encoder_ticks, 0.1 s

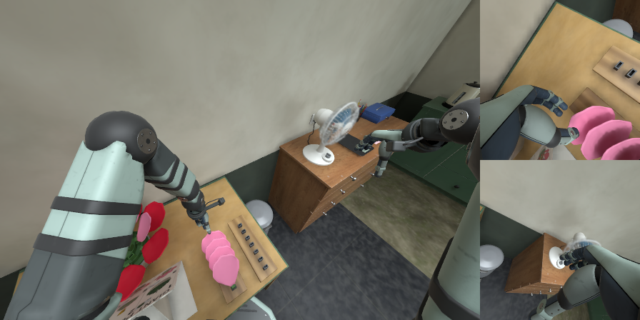R joints 161 -16 -55 114 -55 -20 -4, 454 -332 521, 0 0 -100, 100 0 0, 81, tips 13 -10 103, 18 89 104, 3 90 105, -11 90 102. L joints 125 -3 10 117 9 -7 40, 389 141 183, -48 -30 -82, -69 -46 57, 30, tips 13 -18 105, 20 -61 105, 5 -61 105, -9 -34 55. Torso joints 840. Base. Camera 135 2 826, 71 2 -71, 3 -100 0
3875,1869,1419,3345,1421,1819,1997,81,13,-10,103,18,89,104,3,90,105,-11,90,102,3473,2014,2164,3375,2150,1967,2504,30,13,-18,105,20,-61,105,5,-61,105,-9,-34,55,840,0,0,2048

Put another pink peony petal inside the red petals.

3875,1869,1419,3344,1421,1819,1997,81,13,-10,103,18,89,104,3,90,105,-11,90,102,3437,2000,2169,3365,2152,1999,2507,19,13,-24,105,20,-56,105,5,-56,105,-9,-34,55,840,0,0,2048
